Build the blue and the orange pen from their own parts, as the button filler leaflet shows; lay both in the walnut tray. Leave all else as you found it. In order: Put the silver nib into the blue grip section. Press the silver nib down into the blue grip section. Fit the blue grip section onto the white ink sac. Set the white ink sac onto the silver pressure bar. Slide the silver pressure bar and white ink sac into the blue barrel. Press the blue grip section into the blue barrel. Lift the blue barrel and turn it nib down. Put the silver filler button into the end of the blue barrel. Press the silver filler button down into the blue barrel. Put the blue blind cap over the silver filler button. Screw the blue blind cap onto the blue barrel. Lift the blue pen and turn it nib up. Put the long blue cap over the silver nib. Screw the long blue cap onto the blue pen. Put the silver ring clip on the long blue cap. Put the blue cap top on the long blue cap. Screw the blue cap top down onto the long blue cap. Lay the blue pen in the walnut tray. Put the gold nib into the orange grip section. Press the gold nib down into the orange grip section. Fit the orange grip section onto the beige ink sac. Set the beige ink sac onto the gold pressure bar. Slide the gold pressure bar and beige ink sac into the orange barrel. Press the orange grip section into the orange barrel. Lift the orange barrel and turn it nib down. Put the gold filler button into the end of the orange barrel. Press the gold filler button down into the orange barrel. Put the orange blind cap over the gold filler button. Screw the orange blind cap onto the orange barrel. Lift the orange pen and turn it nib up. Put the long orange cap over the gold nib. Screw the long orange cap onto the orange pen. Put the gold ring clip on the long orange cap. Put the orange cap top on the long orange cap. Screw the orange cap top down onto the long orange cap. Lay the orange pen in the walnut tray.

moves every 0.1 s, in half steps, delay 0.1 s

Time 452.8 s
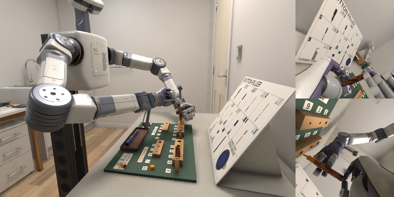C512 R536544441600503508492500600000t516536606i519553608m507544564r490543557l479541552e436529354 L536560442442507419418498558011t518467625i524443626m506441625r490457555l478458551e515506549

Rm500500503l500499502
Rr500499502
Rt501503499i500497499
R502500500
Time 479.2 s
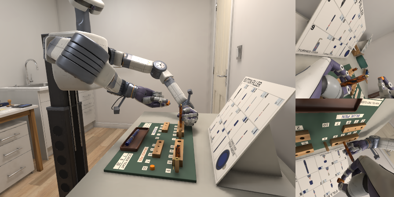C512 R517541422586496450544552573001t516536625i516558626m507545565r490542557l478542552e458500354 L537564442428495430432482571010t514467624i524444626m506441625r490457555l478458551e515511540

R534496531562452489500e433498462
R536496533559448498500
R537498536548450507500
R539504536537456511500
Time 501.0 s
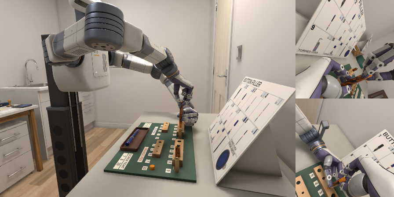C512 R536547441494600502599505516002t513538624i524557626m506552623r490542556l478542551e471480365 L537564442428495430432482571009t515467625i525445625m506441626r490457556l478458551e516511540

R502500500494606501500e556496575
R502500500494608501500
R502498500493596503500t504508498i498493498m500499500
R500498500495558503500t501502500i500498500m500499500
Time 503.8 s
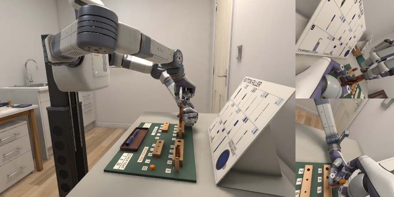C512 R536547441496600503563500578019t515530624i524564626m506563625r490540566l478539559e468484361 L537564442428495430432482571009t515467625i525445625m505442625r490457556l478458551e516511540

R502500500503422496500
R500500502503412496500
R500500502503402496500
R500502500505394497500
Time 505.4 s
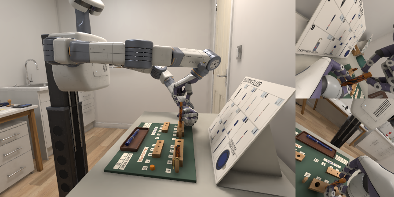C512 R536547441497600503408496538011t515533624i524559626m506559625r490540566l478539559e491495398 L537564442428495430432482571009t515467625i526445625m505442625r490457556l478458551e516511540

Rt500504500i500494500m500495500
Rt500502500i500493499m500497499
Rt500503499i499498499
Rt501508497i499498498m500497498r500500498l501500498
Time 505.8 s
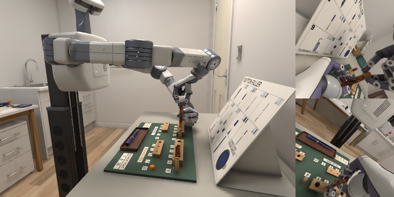C512 R536547441497600503408496538006t515534625i525553626m506556626r490540566l478539559e491494398 L537564442428495430432482571009t515467625i526445625m505442625r490457556l478458551e516511540

Rt501512496i498497498m500495497r500500497
Rl501501497
R500500500500520500500i499494498m500494497r500500497
R500500500498560502500i499494498r500500497l500500498e481506447
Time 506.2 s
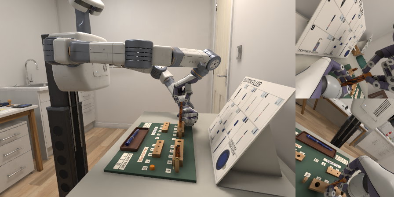C512 R536547441497600503408496540004t515536624i524555625m506556625r490540563l479540557e491494398 L537564442428495430432482571009t515467625i526446625m505442625r490457556l478458551e516511540

R500500498495592503500l500500498
R498500498497604504500r500500497l500500498e454502400
R498500498498608502500 Li495515493m500508497
R500498500498608502500r500501497l500501498
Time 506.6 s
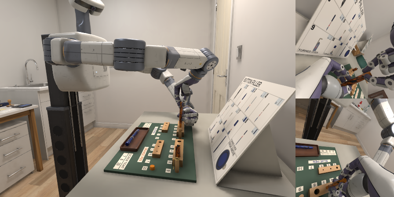C512 R536547440497600502451496587004t515536624i524554625m507556625r490540560l479540554e485496383 L537564442428495430432482571009t515467625i526445625m505442625r490457556l478458551e516511540

R500498502498608502500e441486417
R500500500498606502500
R500500500498598502500r500501499l500501498e453452445
R500498500500586502500
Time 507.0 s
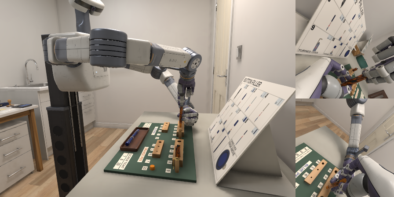C512 R536547441496600502533499594004t515536624i524554625m507556625r490541557l478541552e471490363 L537564442428495430432482571009t515467625i526445625m506442626r490457556l478458551e516511540

R500498500500576502500e482442483
R500500502498572502500r499501499
R500500500498570502500
R498502502498570502500e502500502
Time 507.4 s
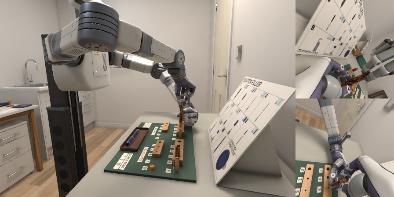C512 R536547441496600502572501569004t515536624i524554625m507556625r490542556l478542551e468481361 L537564442428495430432482571009t515467625i526445625m506442626r490457556l478458551e516511540

R500500500498572502500e506532503
R502500498498580502500
R504498499498588502500
R502498502498596502500
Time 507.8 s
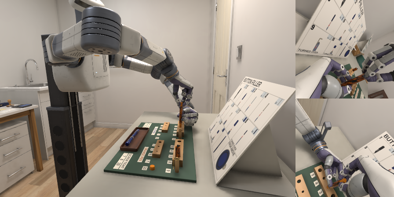C512 R536547440496600503598503522004t515536624i524554625m507556625r490542556l478542551e470483363 L537564442428495430432482571009t515467625i526445625m506442626r490457556l478458551e516511540

R502500502495604503500e555498567
R502500502495606503500
R500500500495606503500t501509497i499497499m499495498r500501500e553502578
R500500500497572504500t501504499i500499500m500498499
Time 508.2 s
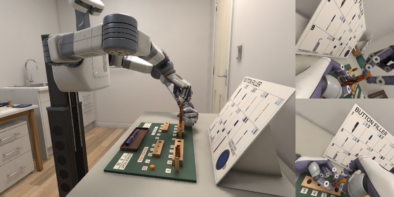C512 R536547441497600504587504450004t515536624i524553625m507556625r490542556l478542551e480483375 L537564442428495430432482571009t516467625i526445625m506442626r490457556l478458551e516511540

R500500500498532502500t500499500i500501500m500501500r500499500
Rt500497500i500503500m500503500r500499500
Rt500496500i500505500m500505500
Rt500495500i500509500m500507500r500500503l500499503
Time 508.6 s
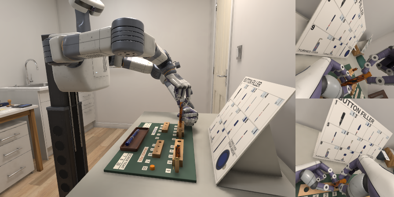C512 R536547440497600503573504432010t515532624i524557625m506559625r490542556l478542551e484484382 L537564442428495430432482571009t515467625i526445625m506442626r490457556l478458551e516511540

R500500502t500495500i500507500m500505500r500499504
Rt500498500m500502500r500497504l501498506
R500500500500498500500t500501500r500499506l500499503
R500500500500470500500l500500503
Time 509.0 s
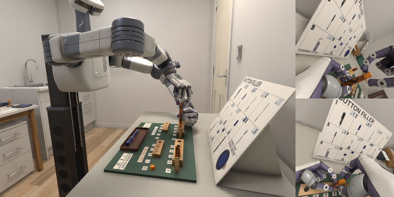C512 R536547441497600503573504432020t515529624i524563625m506563625r490540561l478540555e484484382 L537564442428495430432482571009t515467625i526446625m506442626r490457556l478458551e516511540

R500500500502436498500l500500502
R498500498504416499500r500500502e457490435
R498500498504410499500
R500500498505408497500l501500501
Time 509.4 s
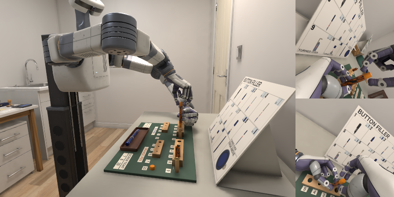C512 R536547441496600503596505471018t515530624i524564625m506563625r490540565l478540558e479483374 L537564442428495430432482571009t515467625i526446625m506442626r490457556l478458551e516511540

R500500500505408497500e453500447
R500500500505412497500 Lt505477492
R500498500505418497500l500499501e473490474
R500500498505438497500
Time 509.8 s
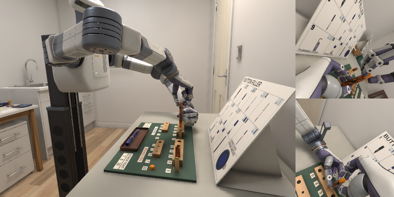C512 R536547441496600502591503542018t515530624i524564625m506563625r490540566l479540559e469482362 L537564442428495430432482571009t515468625i526446625m506442626r490457556l478458551e516511540

R502498498502470498500
hold
hold
R500500502500500500500
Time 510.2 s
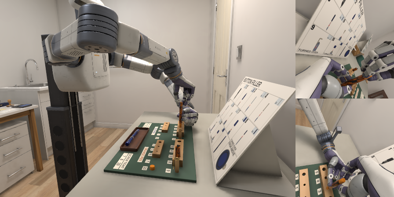C512 R536547441496600503585501553018t515530624i524564625m506563625r490540566l478539559e468482361 L537564442428495430432482571009t516468625i526446625m506442626r490457556l478458551e516511540

R500500502498492500500
R499500506496478499500
R499500506494460499500
R500500502498442500500
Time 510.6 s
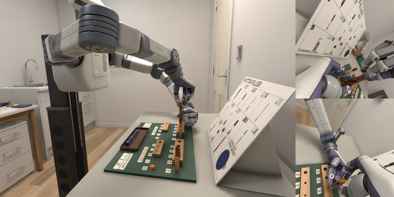C512 R536547441497600500578502562018t515530624i524564625m506563625r490540566l478539559e469482362 L537564442428495430432482571009t516468625i526446625m506442626r490457556l478458551e516511540

R500498500502432500500
R500500498502424500500
R500500500502414500500
R502500502504406501500
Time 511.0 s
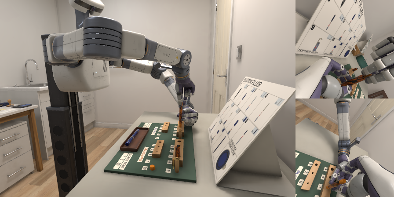C512 R536547441496600499538503592018t515530624i524564625m506563625r490540566l478539559e470488363 L537564442428495430432482571009t516468625i526446625m506442626r490457556l478458551e516511540

R502500502504398501500
R500502500504390501500e557518579
R500500500504386501500 Lm500509496
R500500500502386500500
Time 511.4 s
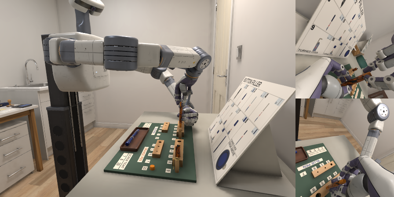C512 R536547441497600500465499594018t515530624i524564625m506563625r490540566l478539559e480495375 L537564442428495430432482571009t516468625i526446625m506442626r490457556l478458551e516511540

R500500502502386500500e553492611
R500500500502394500500
R502498500500434500500
R500500498498472500500
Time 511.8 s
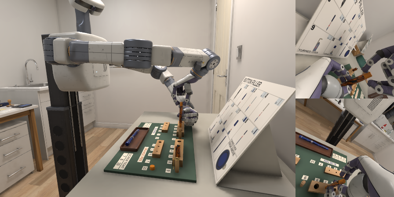C512 R536547442496600501410496543018t515530624i524564625m506563625r490540566l478539559e490494396 L537564442428495430432482571009t516468625i526446625m507442626r490457556l478458551e516511540

hold
Rt500504500i500495500m500495500
hold
Rt500504500i500495500m500495500
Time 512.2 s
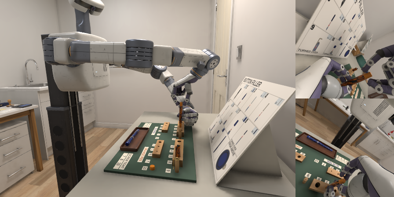C512 R536547441497600500408497538014t515532624i524561626m506561625r490540566l478539559e491494399 L537564442428495430432482571009t516468625i526446625m507442626r490457556l478458551e516511540

Rt500504500i499495500m500495500
Rt500504500i500495500m500495500
Rt500499500i500494500m500495500
Rt500502499i500498499m500499499
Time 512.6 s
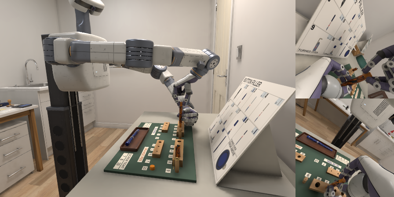C512 R536547441497600499408497538007t515534625i524556626m506555626r490540566l478539559e491494399 L537564442428495430432482571009t516468625i526446625m507442626r490457556l478458551e516511540

Rt501508498i499498499m500499499r500500499l501500499
Rt502513496i498497498m500498498r500500497l501500497
Rt502513496i498495498m499496498
R500500500500508500500t501512496i498493497m499495497r500500497l501500497
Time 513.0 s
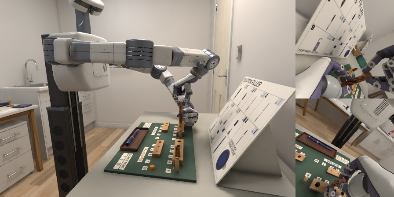C512 R536547441497600499408497538005t515536624i524556626m506555625r490540564l479539557e491494399 L537564442428495430432482571009t516468625i526446625m507442626r490457556l478458551e516511540

R500500500498544500500t501511497r500500497l501501498e489502462
R500500500496582499500m500495498l501501498
R500500498496602499500r500500497l500500498e456504401
R498500498498606498500
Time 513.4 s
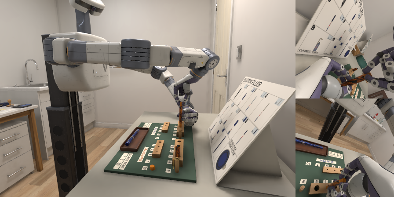C512 R536547442497600498429499571004t514536624i523556625m506554625r490540561l479540555e489495392 L537564442428495430432482571009t515468625i526446625m507442626r490457556l478458551e516511540

R498500500498610498500r500501497l500500498
R498500500498608500500e439488408
R500498500498608500500
R500498502498606498500t503511496r500501499l500501499e452452439
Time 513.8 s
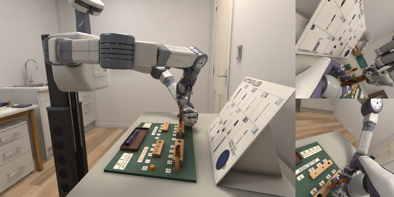C512 R536547441496600498500502600004t514536624i524556625m506554625r490540558l479540553e478494372 L537564442428495430432482571009t515468625i526446625m507442626r490457556l478458551e516511540

R500498502498594498500
R498498502498580498500 Lt505476491i494514494
R500500502500574498500i499493498r500501499l500501499e487450490
R500500500500572500500e494468497
